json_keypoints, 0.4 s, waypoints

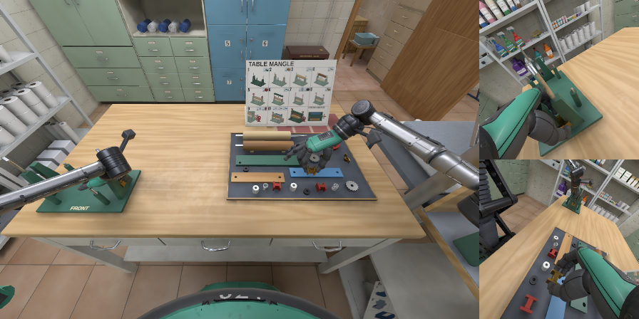R 484 -251 98, -21 2 -98, 4 100 1, 23, tips 21 30 125, 23 68 126, 3 67 124, -15 134 108, -39 124 85. L 452 419 71, 24 6 -97, -9 -99 -9, 33, tips 19 -24 125, 21 -72 125, 4 -73 125, -16 -134 108, -39 -123 85. Base. Head 0 46. Camera 102 0 579, 66 0 -75, 0 -100 0
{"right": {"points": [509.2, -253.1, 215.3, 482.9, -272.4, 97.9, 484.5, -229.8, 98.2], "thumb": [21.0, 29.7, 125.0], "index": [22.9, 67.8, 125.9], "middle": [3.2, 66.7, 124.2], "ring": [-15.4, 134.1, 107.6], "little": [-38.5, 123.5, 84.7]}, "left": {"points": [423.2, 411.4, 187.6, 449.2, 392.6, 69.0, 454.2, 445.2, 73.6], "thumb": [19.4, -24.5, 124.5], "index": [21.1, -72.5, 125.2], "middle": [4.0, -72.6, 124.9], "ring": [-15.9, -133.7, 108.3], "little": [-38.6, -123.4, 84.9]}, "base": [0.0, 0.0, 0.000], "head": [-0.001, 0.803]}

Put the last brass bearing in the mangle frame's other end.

{"right": {"points": [509.2, -253.1, 215.6, 483.1, -265.1, 98.2, 484.2, -237.3, 98.4], "thumb": [20.3, 42.2, 121.8], "index": [22.5, 61.1, 124.5], "middle": [3.7, 61.7, 122.5], "ring": [-15.4, 133.3, 108.0]}, "left": {"points": [422.9, 410.7, 347.4, 448.9, 391.5, 228.8, 454.0, 444.9, 233.5], "thumb": [20.0, -24.4, 124.5], "index": [21.1, -72.4, 125.2], "middle": [4.0, -72.5, 125.0], "ring": [-15.8, -133.3, 108.5]}}
